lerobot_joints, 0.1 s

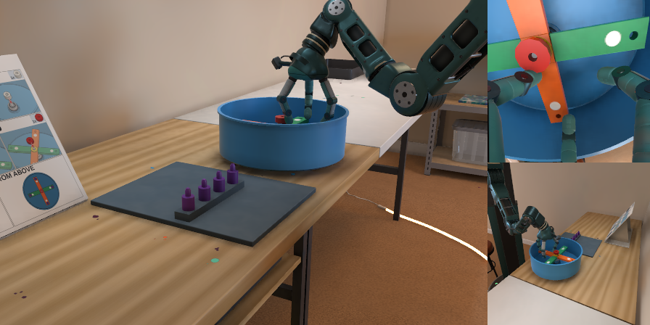R joints -24 31 99 40 -110 130, 464 244 99, 0 0 -100, 9 -100 0, 74, tips 0 -44 153, 40 23 153, -40 23 152. Torso joints 624. Base. Camera -633 684 370, 92 -24 -31, -25 -97 1
{"j1.pos": -24.1, "j2.pos": 31.5, "j3.pos": 99.0, "j4.pos": 40.4, "j5.pos": -110.2, "j6.pos": 130.0, "grip.pos": 50, "thumb_x.pos": 0.0, "thumb_y.pos": -43.8, "thumb_z.pos": 152.6, "index_x.pos": 39.7, "index_y.pos": 22.9, "index_z.pos": 152.8, "middle_x.pos": -40.0, "middle_y.pos": 23.1, "middle_z.pos": 152.3, "t1.pos": 624.1, "forward.pos": 0.0, "left.pos": 0.0, "turn_left.pos": 0.0}

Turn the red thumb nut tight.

{"j1.pos": -25.4, "j2.pos": 32.3, "j3.pos": 97.3, "j4.pos": 39.5, "j5.pos": -108.8, "j6.pos": 130.3, "grip.pos": 54, "thumb_x.pos": 0.0, "thumb_y.pos": -52.0, "thumb_z.pos": 152.9, "index_x.pos": 39.7, "index_y.pos": 23.6, "index_z.pos": 152.8, "middle_x.pos": -40.2, "middle_y.pos": 22.7, "middle_z.pos": 152.4, "t1.pos": 624.1, "forward.pos": 0.0, "left.pos": 0.0, "turn_left.pos": 0.0}
